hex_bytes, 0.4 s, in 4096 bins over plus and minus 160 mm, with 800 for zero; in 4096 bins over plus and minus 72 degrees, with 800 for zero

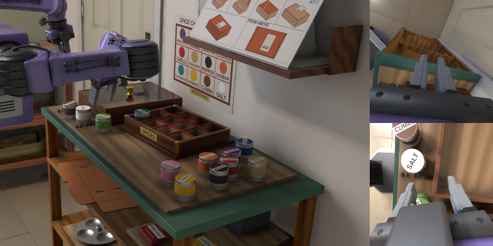R -256 519 1611, -24 93 29, 65 -6 76, 60. L -449 463 1939, 11 98 18, 72 -20 66, 18. Base. Camera 1466, 2 35 94, 100 -5 0

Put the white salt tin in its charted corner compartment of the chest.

97276F90F89B7DA7045BE800800800800800800CEF800800800
